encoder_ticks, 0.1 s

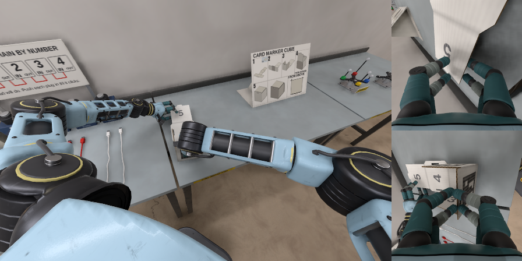R joints 83 -12 -98 88 -125 69 68, 386 227 128, 39 34 -86, -65 -56 -52, 0, tips 19 -11 131, 19 0 124, -19 10 130, -19 -6 130. L joints 52 76 -84 79 -22 15 83, 572 451 47, 76 -28 -58, -42 46 -78, 23, tips 18 19 131, 19 -20 131, -19 -20 131, -19 20 131. Torso joints 704. Base. Head 30 50. Camera 118 41 600, 56 32 -77, 50 -87 0
2997,1906,929,3048,625,2833,2817,0,19,-11,131,19,0,124,-19,10,130,-19,-6,130,2639,2917,1095,2945,1796,2216,2988,23,18,19,131,19,-20,131,-19,-20,131,-19,20,131,704,0,0,2048,2389,2617

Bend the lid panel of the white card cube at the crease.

2992,1905,925,3043,624,2828,2816,4,19,-9,130,19,11,129,-19,10,130,-19,-4,129,2590,2919,1155,2959,1791,2218,2839,14,18,14,131,19,-15,131,-19,-15,131,-19,15,131,704,0,0,2048,2388,2617
